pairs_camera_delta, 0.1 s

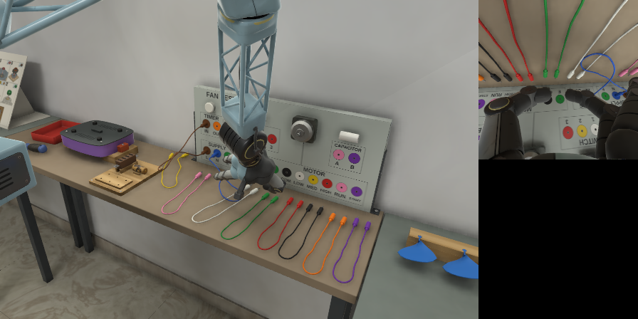R 60 72 999, 19 43 88, -88 -33 35, 23, tips 0 -24 158, 30 125 157, 0 22 160, -30 125 157. Camera 601, 2 -89 -45

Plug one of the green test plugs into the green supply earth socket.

position x=+35 y=+2 z=+24 rotation rx=+4.2 ry=+1.2 rz=+1.8 grip=-1 thumb thumb_x=+0 thumb_y=+0 thumb_z=+0 index index_x=+0 index_y=+0 index_z=+0 middle middle_x=+0 middle_y=+0 middle_z=+0 ring ring_x=+0 ring_y=+0 ring_z=+0
